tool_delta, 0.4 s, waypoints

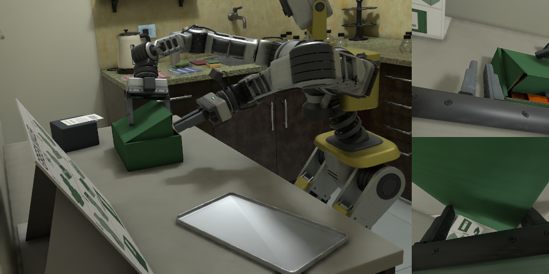R -179 346 1287, 5 81 -59, 94 16 29, 90. L -88 329 1159, -90 34 -27, -30 -1 96, 12. Base. Camera 447, -2 30 95, 100 7 0

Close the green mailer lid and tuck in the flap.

R505514503488501505520 L500500500 B500500500
